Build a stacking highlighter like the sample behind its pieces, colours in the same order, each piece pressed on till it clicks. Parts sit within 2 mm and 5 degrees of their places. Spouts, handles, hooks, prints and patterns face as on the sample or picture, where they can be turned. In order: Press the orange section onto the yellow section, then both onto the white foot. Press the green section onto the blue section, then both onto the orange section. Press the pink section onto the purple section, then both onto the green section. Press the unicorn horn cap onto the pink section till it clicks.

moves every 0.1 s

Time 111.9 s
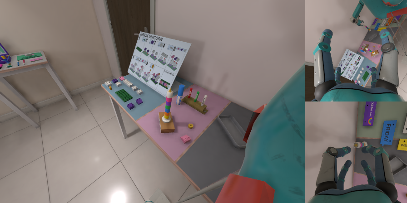C542 R637553327550587494413550504039t500474623i526500623m500526623r473500623e633500262 L434473284592527528526512404126t500573623i573500623m500427623r427500623e391502212 E458542

done
